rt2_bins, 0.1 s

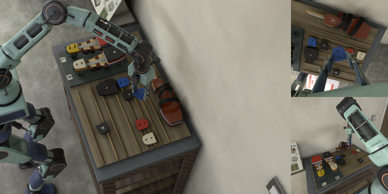R 581 -201 180, 1 0 -100, 53 -85 0, 48. Base. Camera 191 -1049 1612, 24 48 -84, 93 -37 5

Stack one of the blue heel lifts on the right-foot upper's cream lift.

0 119 143 127 128 128 160 172 128 128 128
